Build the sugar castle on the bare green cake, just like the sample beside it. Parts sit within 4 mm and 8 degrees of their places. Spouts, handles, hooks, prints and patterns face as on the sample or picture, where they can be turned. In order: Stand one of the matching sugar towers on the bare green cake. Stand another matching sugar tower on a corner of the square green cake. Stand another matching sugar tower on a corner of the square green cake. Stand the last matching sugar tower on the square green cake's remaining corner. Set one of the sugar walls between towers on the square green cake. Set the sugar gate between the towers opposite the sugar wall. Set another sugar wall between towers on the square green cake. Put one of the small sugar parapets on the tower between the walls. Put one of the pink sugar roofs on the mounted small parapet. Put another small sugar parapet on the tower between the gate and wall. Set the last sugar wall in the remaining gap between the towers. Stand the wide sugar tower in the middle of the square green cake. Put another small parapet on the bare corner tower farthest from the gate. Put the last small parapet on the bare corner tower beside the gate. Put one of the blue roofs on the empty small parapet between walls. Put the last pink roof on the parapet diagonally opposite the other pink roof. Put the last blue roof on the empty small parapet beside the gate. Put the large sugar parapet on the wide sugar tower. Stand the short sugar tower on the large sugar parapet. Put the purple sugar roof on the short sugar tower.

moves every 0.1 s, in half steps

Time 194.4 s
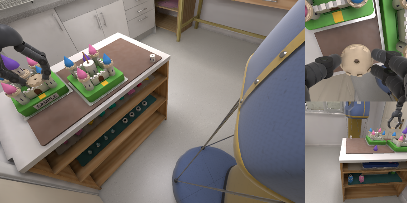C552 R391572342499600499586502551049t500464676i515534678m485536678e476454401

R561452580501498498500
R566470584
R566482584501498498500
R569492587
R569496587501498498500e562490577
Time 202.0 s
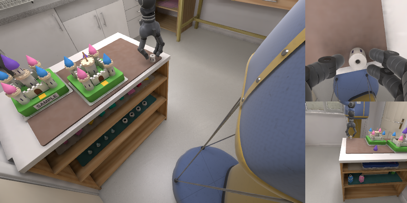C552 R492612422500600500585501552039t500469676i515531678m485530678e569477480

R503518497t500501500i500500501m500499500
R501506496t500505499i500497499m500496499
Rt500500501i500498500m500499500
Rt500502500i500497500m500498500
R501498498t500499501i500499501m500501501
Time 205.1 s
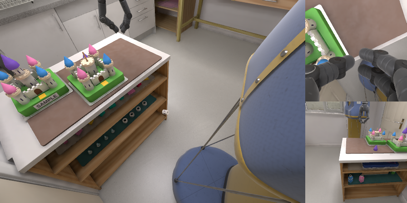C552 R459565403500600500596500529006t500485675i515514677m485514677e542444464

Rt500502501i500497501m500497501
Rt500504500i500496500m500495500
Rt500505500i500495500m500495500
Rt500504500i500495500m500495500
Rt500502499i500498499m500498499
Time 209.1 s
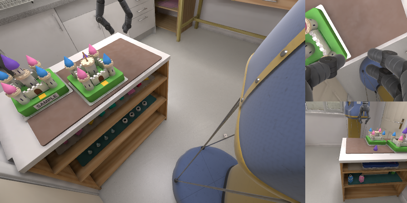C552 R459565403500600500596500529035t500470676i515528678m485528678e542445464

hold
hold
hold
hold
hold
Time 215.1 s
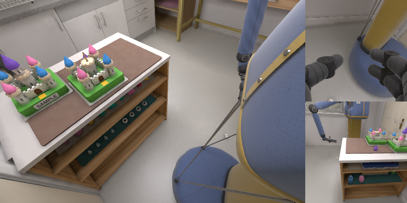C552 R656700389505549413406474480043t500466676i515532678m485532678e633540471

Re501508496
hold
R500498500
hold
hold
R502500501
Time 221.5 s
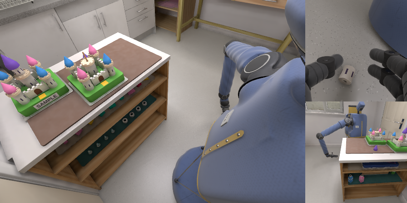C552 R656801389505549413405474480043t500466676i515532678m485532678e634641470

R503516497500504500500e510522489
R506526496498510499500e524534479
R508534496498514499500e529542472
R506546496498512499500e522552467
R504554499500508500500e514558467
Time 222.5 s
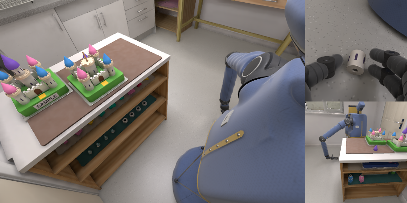C552 R658818388497548412404475490043t500466676i515532678m485532678e638658461

hold
hold
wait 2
Rt500504500i500495500m500495500
Rt500512500i500488500m500488500
Ri500488500m500488500
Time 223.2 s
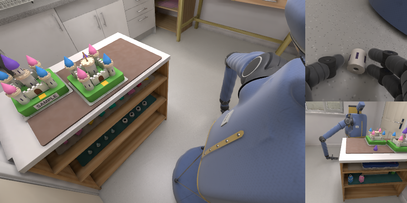C552 R658818388497548412404475490034t500471676i515527678m485527678e638658460

Rt500501499i500498499m500498499
Rt500503498i500497498m500496498
Rt500507497i500496498m500493497
Rt500509497i500494498
R498494499504498499500t500508498m500493498
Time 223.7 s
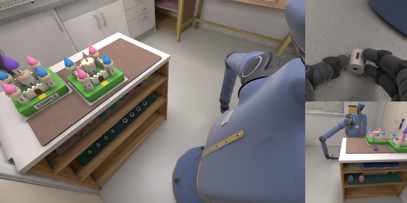C552 R658818388497548412404475490021t500477675i515518676m485523678e638658460

R498490499508498501500m500492498
R498486499515498499500t500506499
R501484498523496500500i500499500m500490497
R499484497530496500500
R499484497534494499500
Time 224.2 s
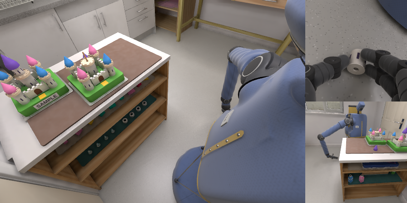C552 R657816388499562421404477483020t500478676i515516676m485524678e642648465

R498484499536494500500
R496484499537494502500
R496486499537494502500
R496488501536494500500
R497490503537494502500
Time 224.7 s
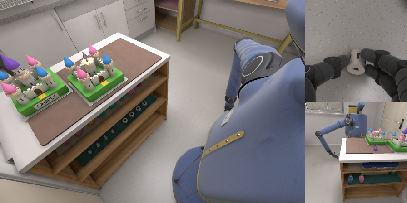C552 R656814389502584445405484472020t500478676i515516676m485524678e649635468

R497490503537494502500
R495492502537494502500
R494494504537494504500e503504497
R497496503537494504500
R495498502537494504500
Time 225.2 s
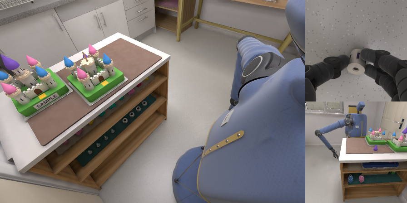C552 R655813391502597475408492463020t500478676i515516676m485524678e651633467

R496500501537494504500
R497500503538494507500
R497500501538494507500
R497502501538494507500
R496504501538494507500
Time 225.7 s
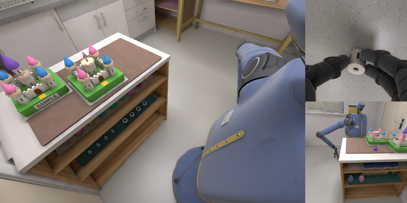C552 R654813393498600507410501457020t500478676i515516676m485524678e653643463

R498506499538494507500e517582451
R499508497538494507500
R501508496537492509500
R497508497535494508500
R499506497531494509500e517588427
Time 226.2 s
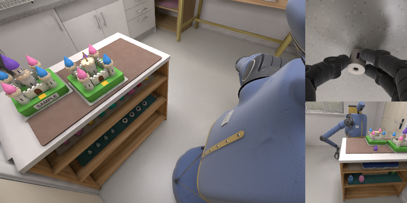C552 R654814393492593537412510454020t500478676i515516676m485524678e655664450

R499506497523496506500e525562439
R501504496516498503500
hold
hold
Rt500507498i500498500m500489497
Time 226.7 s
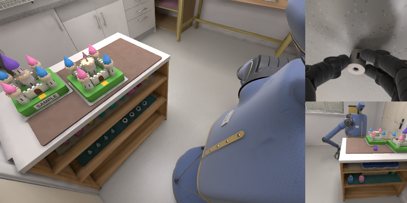C552 R654815393489588546412513455020t500478676i515516676m485524678e659673441

R500498500502498501500
hold
hold
R498500499496500499500
R500504500494500498500
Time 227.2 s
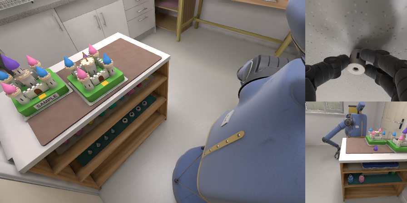C552 R654816393489588546412513454019t500478676i515515676m485524678e659673441

R500506500492500497500
R500508500494500498500
R500504500496500499500
hold
hold
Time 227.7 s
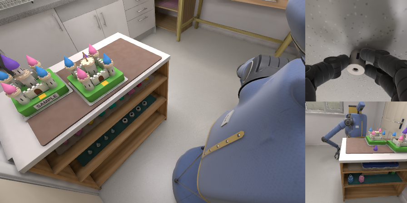C552 R654817393490590543412512453019t500478676i515515676m485524678e658670443

hold
Rt500503499m500494499
Rt500499500i500499500m500499500
Rt500498500i500502500m500501500
Rt500498500i500504500m500503500
Rt500497500i500505500m500504500
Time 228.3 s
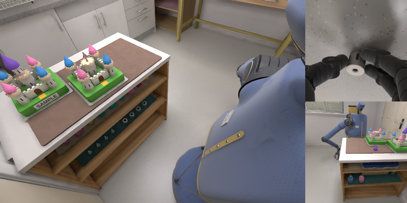C552 R654817393490590543412512453024t500475676i515518676m485526678e658670443

Rt500492500i500511501m500508500
Ri500512502
Rt500494501i500510502m500504500
Ri500506501
Ri500505501
R498498499498500499500i500506501
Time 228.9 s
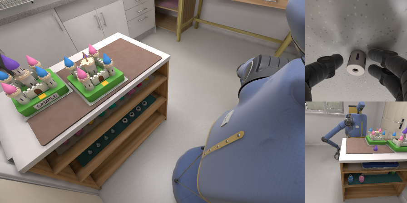C552 R654817393490590543412512453042t500466677i515529677m485532678e658670443

R497498501496500499500i500506501
R499498504491500497500i500506501
R498496506484500497500
R497496508476500496500i500505501
R497494509470500494500i500502501
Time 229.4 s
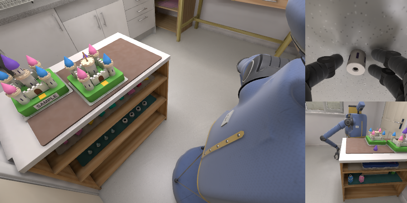C552 R653817394492594533413509452045t500466677i515535678m485532678e657661450

R499492510467500493500i500499500
R499492510465500492500i500497500
R501492511467500493500
R499492510470500494500
R500492506477500494500
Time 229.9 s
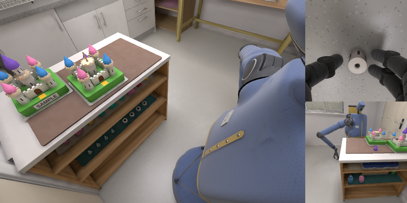C552 R653816395497600507413501450044t500466677i515533679m485532678e656642461

R501494504485502495500
R499496502491502497500
R499498502496500499500
hold
hold
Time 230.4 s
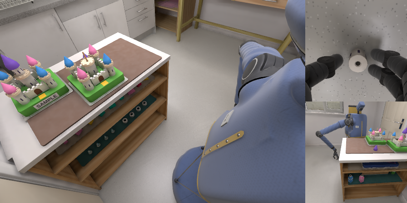C552 R653816396499600500413499450044t500466677i515533679m485532678e656639463

hold
R499502497
R499506497
R498508499
R500506500
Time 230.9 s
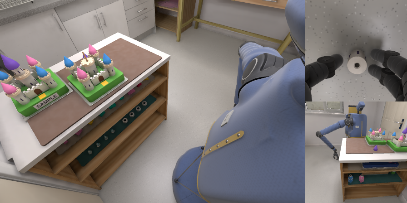C552 R653817396499600500413499450044t500466677i515533679m485532678e656640463

hold
R500500500
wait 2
Rt500505500i500494500m500495500
Rt500506500m500494500
Rt500506500i500494500m500494500
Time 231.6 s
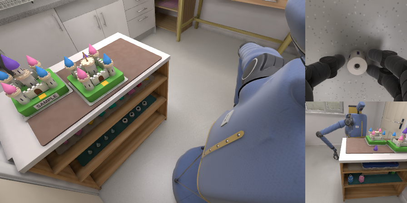C552 R653818396499600500413499450034t500471677i515528679m485528678e655640463

Rt500506500i500493500m500494500
Rt500506500i500494500m500494500
Rt500506500i500493500m500494500
Rt500501500i500493500m500498500
Rt500502499i500498499m500498499
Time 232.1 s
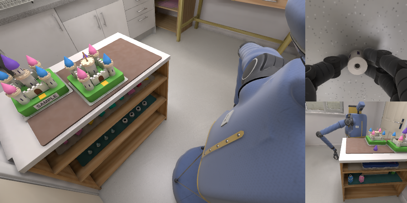C552 R653818396499600500413499450024t500475677i515520679m485523679e655640463

Rt500506498i500497498m500495498
Rt500510497i500495498m500493498
R500496500i500494498
R500486500
R497474503500498500500m500493498
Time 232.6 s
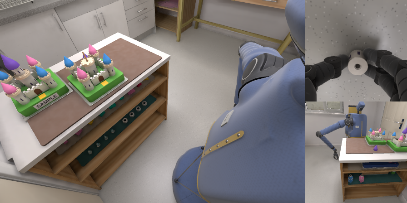C552 R653816396499600500413499450022t500477677i515521678m485523679e656640463

R488456511500496500500
R478440522500492500500
R464434538500492500500
R451434549500492500500
R442442556500492500500t500509497i500493498m500492498
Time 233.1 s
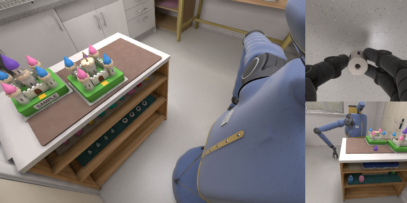C552 R644801404499600500417499445022t500477677i515521678m485523679e658624467

R439448561500490500500t500510496i500492497m500491497
R438452563500490500500t500511496
R438454563500490500500
R435456564500490500500
R436458563500492500500
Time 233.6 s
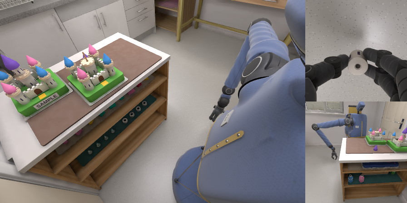C552 R627790421499600500422499437021t500478677i515520678m485522678e660608470

R442460558500492500500
R449464550500492500500
R464472538
R478482522500498500500
R490492509
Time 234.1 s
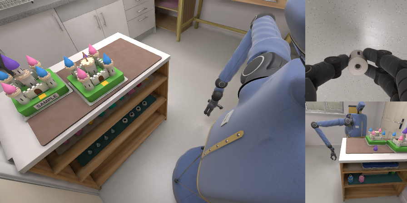C552 R617783431499600500425499434021t500478677i515520678m485522678e661600470

hold
hold
R500496500
R500490500e497496501
R500484500e497490501
R500478500e497482501
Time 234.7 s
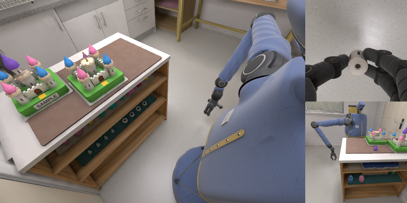C552 R617781431499600500425499434021t500478677i515520678m485522678e661599470

R501472498e498478499
R500464500e500470500
R501458498e500464500
R500452500e500458500
R501446498e500452500
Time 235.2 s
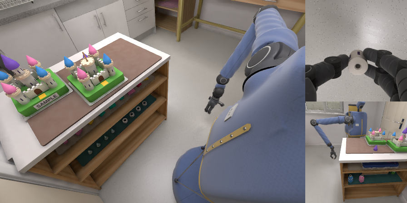C552 R617772431499600500425499434021t500478677i515520678m485522678e661590470

R501442498e503450499
R500448500e502454501
R500454500e500458500
R499456497e497460501
R501454498e497460501
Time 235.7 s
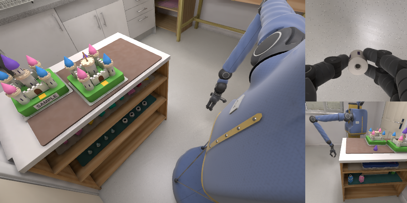C552 R617759431499600500425499434021t500478677i515520678m485522678e662577470

R500450500e500456500
R500454500e500458500
R499458497e497464501
R501456498e497462501
R501452498e500456500
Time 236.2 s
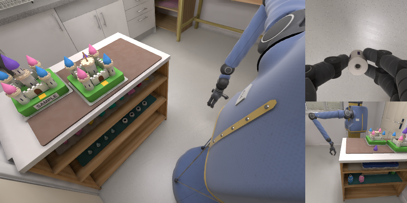C552 R617748431499600500425499434021t500478677i515520678m485522678e661566470

R500452500e500458500
R498456499e498462499
R500456500e497462501
R501454498e498458499
R501454498e500458500
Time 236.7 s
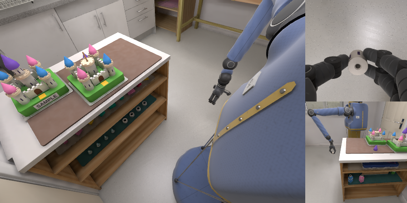C552 R617737431499600500425499434021t500478677i515520678m485522678e661554470

R501454498e500460500
R501456498e500460500
R500456500e500460500
R501460498e497464501
R501456498e497460501
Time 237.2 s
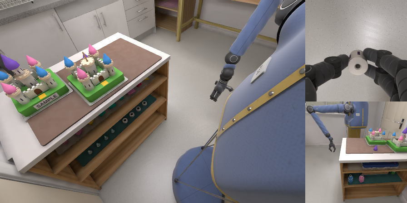C552 R617726431499600500425499434021t500478677i515520678m485522678e662544470

R501452498e498456499
R500450500e500454500
R500450500e500456500
R501454498e500458500
R501454498e500460500
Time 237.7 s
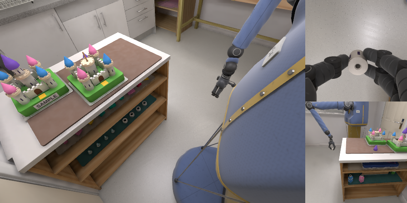C552 R617714431499600500425499434021t500478677i515520678m485522678e662532470

R501458498e498462499
R500454500e500458500
R499456497e498462499
R499458497e497462501
R501454498e498458499
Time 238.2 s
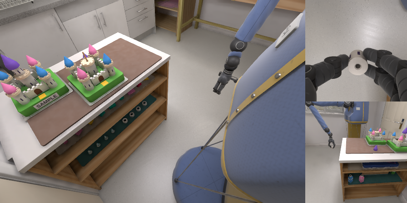C552 R617703431499600500425499434021t500478677i515520678m485522678e661521470

R500452500e500456500
R501454498e500458500
R501454498e500458500
R501452498e500456500
R501454498e500458500
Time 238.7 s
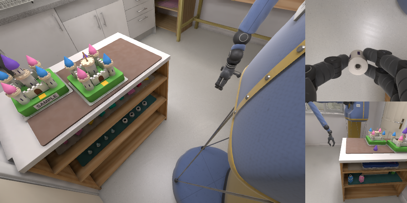C552 R617691431499600500425499434021t500478677i515520678m485522678e661509470

R501460498e497462501
R501464498e495468502
R498470499e495472502
R498478499e497480501
R503484499
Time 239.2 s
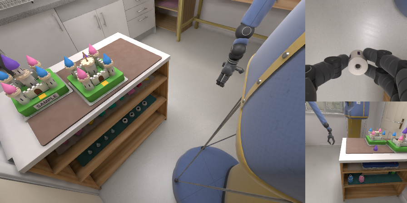C552 R617684431499600500425499434021t500478677i515520678m485522678e661501470

hold
hold
hold
R494486504500498500500
R485472512500496500500
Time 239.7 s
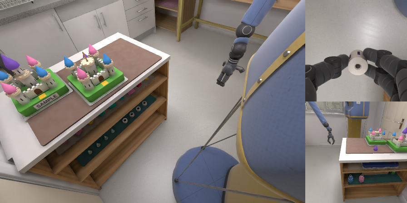C552 R617682432499600500425499433021t500478677i515520678m485522678e661500470

R471452524499492502500
R457434532499490502500
R448418539499488502500
R440410539499486504500
R438408538500484506500
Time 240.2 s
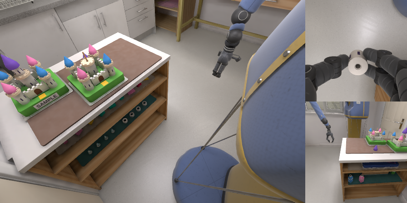C552 R606665440497600499432497426021t500478677i515520678m485522678e666488468

R436408533499484508500
R435408530499486510500
R431408527499486510500
R431410523499486510500
R430410520498486512500
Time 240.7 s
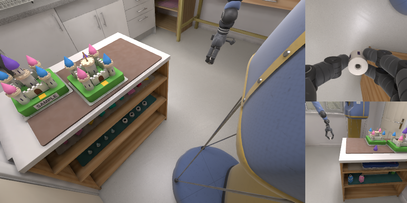C552 R588642448489599497443492418021t500478677i515520678m485522678e672476464

R428412518498486512500
R426412512500486513500e517486487
R425414510501486511500e516496491
R421414507501486511500
R419416502501486511500
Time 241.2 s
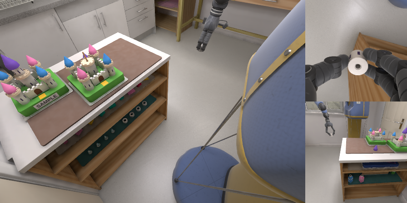C552 R568619452480598495456486411021t500478677i515520678m485522678e675473461

R418418499501486509500
R417418497502486507500
R414420491502486507500
R413422489502486505500
R412424486503486503500
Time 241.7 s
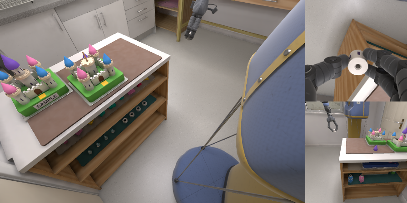C552 R546598450474596494468485406021t500478677i515520678m485522678e670478465

R408428483504486501500
R408430479504486499500
R405432474505486498500
R410438473503486497500
R432456476503490497500
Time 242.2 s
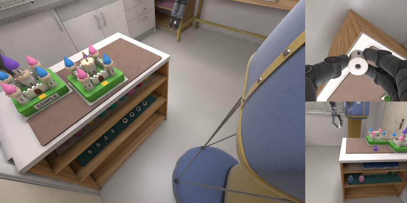C552 R523581445475597494481489403021t500478677i515520678m485522678e648495476

R461474484503494497500
R477484488503496499500
R479484488501496498500
R479484488501496498500e470502509
R476484490e472496507
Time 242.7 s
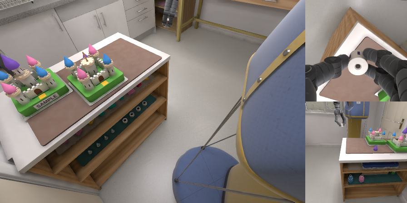C552 R515576442477597494485490402021t500478677i515520678m485522678e635500479

R477484488503498499500e474490508
R479486488503496499500i500493498m500490497e472486507
R475484487501496498500e470478509
R473484486501496498500e463476508
R471482486501496496500e461472510
